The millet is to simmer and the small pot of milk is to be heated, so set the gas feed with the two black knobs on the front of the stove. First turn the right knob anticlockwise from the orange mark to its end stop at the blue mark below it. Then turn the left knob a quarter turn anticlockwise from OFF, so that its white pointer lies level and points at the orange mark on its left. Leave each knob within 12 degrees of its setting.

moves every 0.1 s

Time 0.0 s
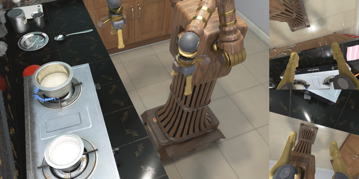C550 R482692489500600500464500593100e538627546 L551693418502600501536500407100e594616481

R502500502 L502500501500500500460
R502499501 L496503504501501504460
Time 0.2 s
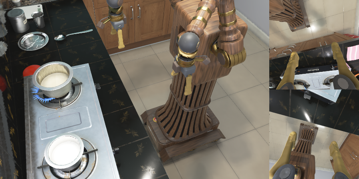C550 R482692489500600500464500593100e538626546 L551693418502600501536500407095e594616481

L486508509502503511460e491501488
L471517516506504521460e491500486
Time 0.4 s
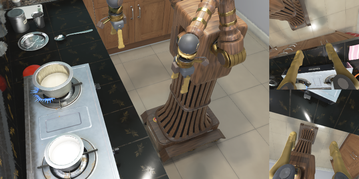C550 R482692489500600500464500593100e538626546 L549695420497600503535504406059e594616480

L458523524509505531476e493499480
R502499501 L446528530514504538500e497496463
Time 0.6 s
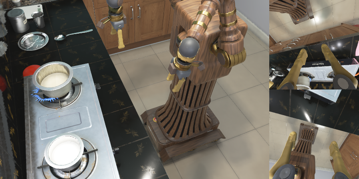C550 R482692489500600500464500593100e538626546 L542700424482598509531514406045e594616479

L438532535518502541500e501494436
L434534538522499541500e500498407
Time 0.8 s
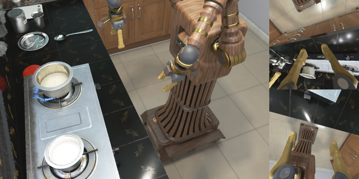C550 R482692489500600500464500593100e538627546 L531705429461590519524530408045e596614473

L432537540526495538500e492511381
L434541541529491534500e477531369
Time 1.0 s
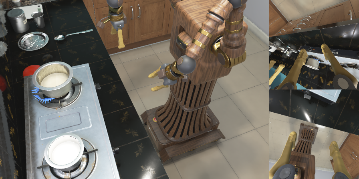C550 R482692489500600500464500593100e538626546 L520711436443576530517547414045e598613458

L436540540531488530500e459550380
L438539537532483527500e437564409
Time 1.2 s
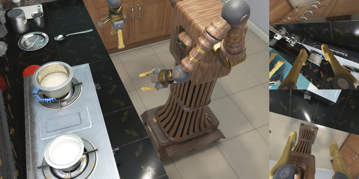C550 R482692489500600500464500593100e538626546 L512715441433564537514560421045e595618438

L439539534533479524500e419574441
L439539530532474523500
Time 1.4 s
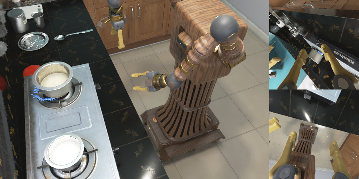C550 R482692489500600500464500593100e538626546 L500722448420544540511578438045e585627428

L440538527532471521500
L444536524530468519500
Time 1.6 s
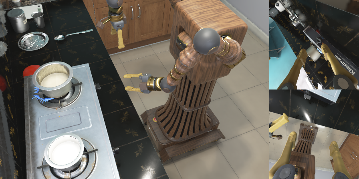C550 R482692489500600500464500593100e538627546 L492727452412532536511586450045e572638425

L448534521528465517500
L455530519525466515500e440584513
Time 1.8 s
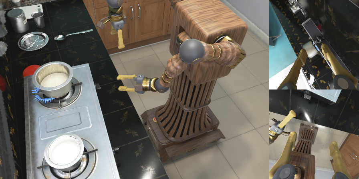C550 R482692489500600500464500593100e538627546 L483732455405518524510594466045e561651425

L464526517521469512500e462593491
L471521514517473510500e485605468
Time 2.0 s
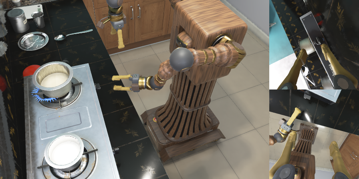C550 R482692489500600500464500593100e538627546 L475737459400508505507598482045e553663426

L475518508514474508500e498615463
L477516502512474507500e502611478
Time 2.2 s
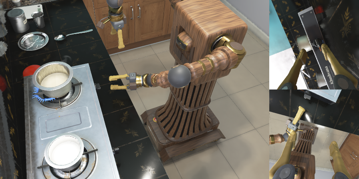C550 R482692489500600500464500593100e538627546 L472739461400504496505599489045e552679420

L481514499510476506500e500593498
L486512499508480505500e497569511
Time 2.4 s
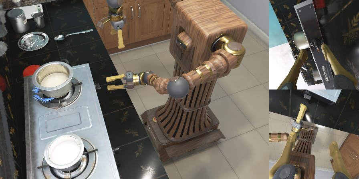C550 R482692489500600500464500593100e538627546 L467741461402501480502600497045e552694418

L492508499505487503500e496544514
L497505500
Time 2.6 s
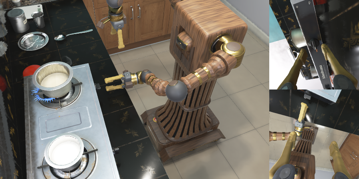C550 R482692489500600500464500593100e538626546 L466742461404500472501600500045e552702420

L500502501501497501500
hold
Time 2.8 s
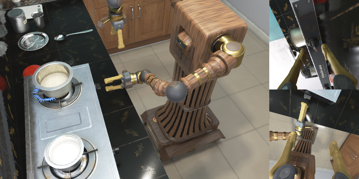C550 R482692489500600500464500593100e538626546 L465743461404500471500600500045e552704420

hold
L500499501
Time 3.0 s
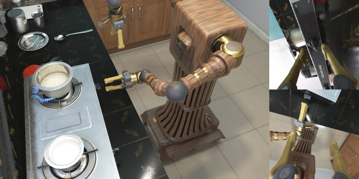C550 R482692489500600500464500593100e538626546 L465743461404500471500600500045e552705420

L493499499
L484499496
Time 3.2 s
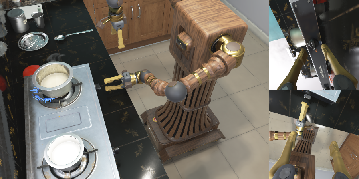C550 R482692489500600500464500593100e538626546 L464743461404500471500600500045e552705421

L478498495e496506508
L477498494e496508509
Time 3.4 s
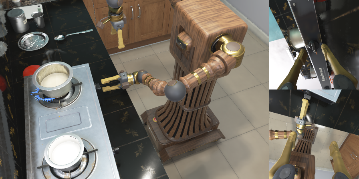C550 R482692489500600500464500593100e538626546 L461743460404500471500600500045e551704422

L480499494e497509508
L485499495
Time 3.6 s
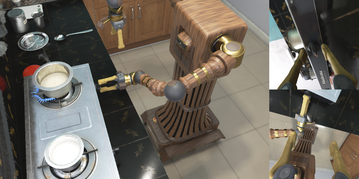C550 R482692489500600500464500593100e538626546 L458743459404500471500600500045e551705422

L491499497
hold
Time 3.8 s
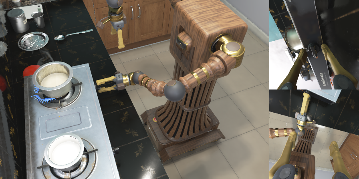C550 R482692489500600500464500593100e538626546 L455743458404500471500600500045e551706423

hold
hold
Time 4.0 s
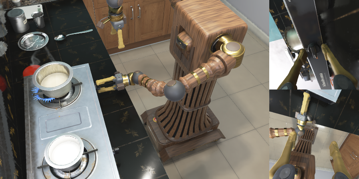C550 R482692489500600500464500593100e538626546 L455743458404500471500600500045e551706423

hold
hold
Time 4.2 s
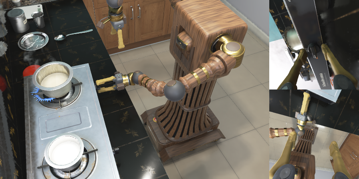C550 R482692489500600500464500593100e538626546 L455743458404500471500600500045e551706423

hold
L503498501
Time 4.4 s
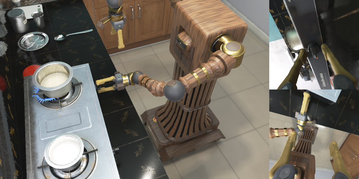C550 R482692489500600500464500593100e538626546 L455743458404500471500600500045e551706423

hold
L503498501
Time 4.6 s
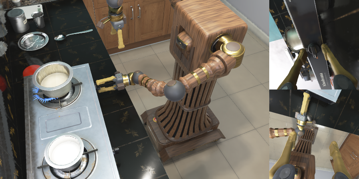C550 R482692489500600500464500593100e538626546 L455743458404500471500600500045e551706423

hold
hold
